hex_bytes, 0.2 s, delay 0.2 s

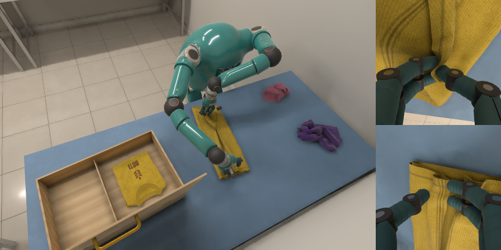R 287 991 446, 53 83 16, -76 55 -35, 22, tips 0 -20 145, 12 19 147, -12 19 147. L 157 985 773, -7 100 -3, -76 -8 -64, 0, tips 0 5 141, 12 -7 144, -12 -7 145. Base. Camera 1030, 4 82 57, 100 -5 0

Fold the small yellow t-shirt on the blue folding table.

7DD7BC6A06A07BB838B9E8007DD7FF80081F802800811801800800800800800800FFF800800800800800800800800800800800800
